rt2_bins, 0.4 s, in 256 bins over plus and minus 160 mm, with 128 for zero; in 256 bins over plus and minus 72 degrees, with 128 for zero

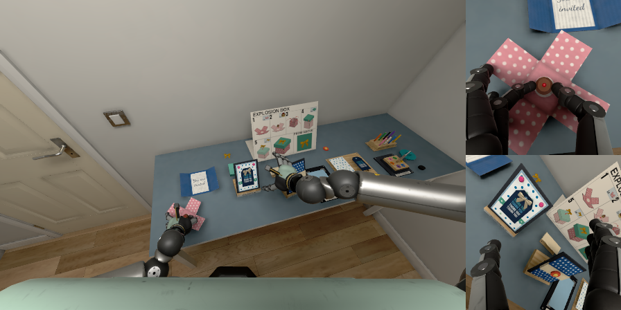R 508 -163 232, 70 22 -68, 70 -41 59, 126, tips 0 -75 145, 23 74 147, 0 74 147, -23 74 147. L 385 218 43, 60 10 -79, 10 -99 -5, 22, tips 0 21 144, 23 -78 145, 0 -18 147, -23 -78 145. Base. Head 0 50. Camera 130 0 797, 64 0 -77, 0 -100 0

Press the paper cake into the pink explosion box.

0 128 131 124 122 125 128 0 128 128 128 128 128 128 128 128 128 128 128 128 124 127 112 128 129 130 239 128 131 129 128 122 126 128 123 129 128 121 125 128 128 128 128 128
